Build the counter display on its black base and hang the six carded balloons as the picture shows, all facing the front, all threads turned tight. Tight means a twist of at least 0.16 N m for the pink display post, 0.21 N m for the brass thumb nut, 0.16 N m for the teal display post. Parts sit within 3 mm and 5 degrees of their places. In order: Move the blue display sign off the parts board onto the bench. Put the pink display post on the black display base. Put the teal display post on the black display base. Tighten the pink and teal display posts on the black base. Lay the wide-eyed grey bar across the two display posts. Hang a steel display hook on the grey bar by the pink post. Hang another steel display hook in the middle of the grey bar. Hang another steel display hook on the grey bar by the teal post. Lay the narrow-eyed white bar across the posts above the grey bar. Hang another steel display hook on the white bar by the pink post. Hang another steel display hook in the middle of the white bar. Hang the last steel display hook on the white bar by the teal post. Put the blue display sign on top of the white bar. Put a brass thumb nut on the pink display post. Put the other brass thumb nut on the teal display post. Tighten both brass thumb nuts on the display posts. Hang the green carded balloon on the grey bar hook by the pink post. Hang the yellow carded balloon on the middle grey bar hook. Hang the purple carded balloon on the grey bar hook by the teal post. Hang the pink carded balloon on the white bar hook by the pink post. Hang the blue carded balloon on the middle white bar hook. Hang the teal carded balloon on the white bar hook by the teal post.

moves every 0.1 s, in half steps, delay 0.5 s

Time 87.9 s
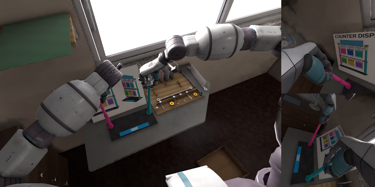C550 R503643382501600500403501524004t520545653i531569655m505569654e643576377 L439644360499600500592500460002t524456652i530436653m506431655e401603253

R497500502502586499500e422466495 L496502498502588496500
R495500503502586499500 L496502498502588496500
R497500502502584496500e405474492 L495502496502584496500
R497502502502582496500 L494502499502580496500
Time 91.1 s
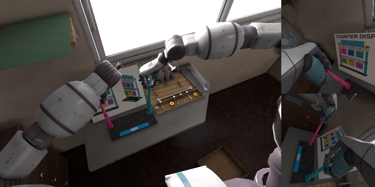C550 R503644382501600500400501502007t522544653i530571655m506570654e643581378 L439644360501600501598500481011t521461653i530429655m506430655e401604259

R496498501503572501500t502516495 L501502497502572499500t502484495i499508496m500505498
R496498501502574499500 L499502496501574497500
R496498501502576499500e450466498 L498502497501576497500t500486496i500508497m501506498
R497500502502580499500e440464497 L496502498502582496500
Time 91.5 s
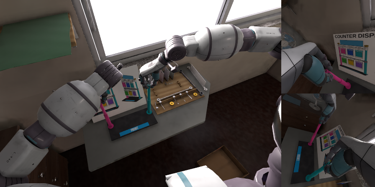C550 R503644382501600500403501524005t521545653i530571655m505570654e643578377 L439644360500600499591500460008t521460653i530434655m506429654e401603253

R497500502502586499500 L496502498502586496500
R497500502502586499500e412472494 L495502496502586496500
R495500503503584498500 L494502499502584496500
R497500502502582496500e407480491 L494500499502582496500
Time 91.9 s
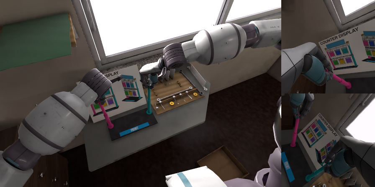C550 R503644382501600499427501569005t520545653i530571654m505570654e637569376 L439645359499600499560500420003t523456652i530435654m505431654e400601237

R497500502501580497500 L493500500502580496500
R498500504501580497500e413494489 L493500500501580497500
R499500503499578496500 L493500500501578497500
R498500501499558496500 L494500502501558497500t497487496i499507497
